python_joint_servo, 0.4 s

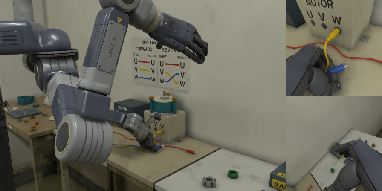R joints 90 75 -23 110 92 -99 76, 377 -383 1252, 51 65 -56, 73 -67 -12, 96, tips 15 -12 123, 21 106 124, 4 106 125, -13 107 122, -28 104 102. L joints 7 34 -70 72 -14 -88 136, 543 59 755, 43 -17 -89, -38 -93 0, 0, tips 18 -37 105, 19 -59 106, 6 -44 67, -10 -40 59, -21 -40 54. Torso joints 571. Base. Camera -52 -1016 1299, 43 87 -22, 89 -45 -3
right.servo_j([1.572, 1.302, -0.402, 1.918, 1.601, -1.726, 1.329])
right.gripper.move(0.096)
right.move_thumb(0.015, -0.012, 0.123)
right.move_index(0.021, 0.106, 0.124)
right.move_middle(0.004, 0.106, 0.125)
right.move_ring(-0.013, 0.107, 0.122)
right.move_little(-0.028, 0.104, 0.102)
left.servo_j([0.129, 0.588, -1.213, 1.251, -0.241, -1.541, 2.367])
left.gripper.move(0.000)
left.move_thumb(0.018, -0.037, 0.105)
left.move_index(0.019, -0.059, 0.106)
left.move_middle(0.006, -0.044, 0.067)
left.move_ring(-0.010, -0.040, 0.059)
left.move_little(-0.021, -0.040, 0.054)
torso.move(0.571)
base.move(0.000, 0.000, 0.000)

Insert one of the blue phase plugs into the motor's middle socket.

left.servo_j([0.134, 0.591, -1.207, 1.286, -0.241, -1.571, 2.349])
left.move_thumb(0.021, -0.058, 0.091)
left.move_index(0.024, -0.037, 0.092)
left.move_middle(0.006, -0.045, 0.063)
left.move_ring(-0.010, -0.041, 0.057)
left.move_little(-0.021, -0.041, 0.051)
